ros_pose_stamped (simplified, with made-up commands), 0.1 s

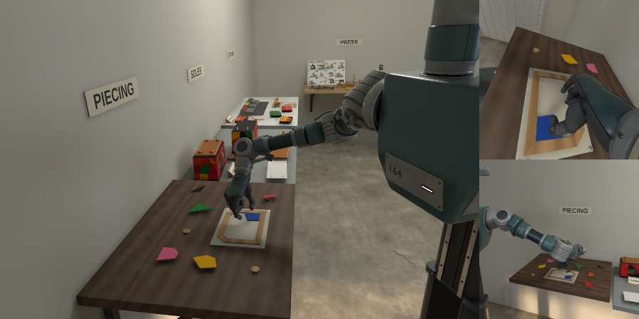R 266 -506 866, -15 18 -97, 74 67 1, 37, tips 15 11 113, 15 83 114, 7 43 74, -10 41 65, -21 39 59. Base. Camera 503 441 1446, -21 -91 -36, -97 24 -4
pose: {position: {x: 0.2657, y: -0.5058, z: 0.8662}, orientation: {x: -0.400, y: -0.909, z: -0.052, w: 0.107}}
gripper: {position: 0.0370}
thumb: {thumb_x: 0.0152, thumb_y: 0.0112, thumb_z: 0.1133}
index: {index_x: 0.0150, index_y: 0.0829, index_z: 0.1140}
middle: {middle_x: 0.0065, middle_y: 0.0435, middle_z: 0.0739}
ring: {ring_x: -0.0098, ring_y: 0.0405, ring_z: 0.0655}
little: {little_x: -0.0214, little_y: 0.0393, little_z: 0.0591}
base: {forward: 0.0000, left: 0.0000, turn_left: 0.000}

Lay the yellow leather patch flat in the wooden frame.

pose: {position: {x: 0.2921, y: -0.4797, z: 0.8727}, orientation: {x: -0.574, y: -0.811, z: -0.067, w: 0.091}}
gripper: {position: 0.0369}
thumb: {thumb_x: 0.0151, thumb_y: 0.0111, thumb_z: 0.1133}
index: {index_x: 0.0150, index_y: 0.0829, index_z: 0.1141}
middle: {middle_x: 0.0066, middle_y: 0.0435, middle_z: 0.0740}
ring: {ring_x: -0.0098, ring_y: 0.0404, ring_z: 0.0657}
little: {little_x: -0.0215, little_y: 0.0387, little_z: 0.0599}
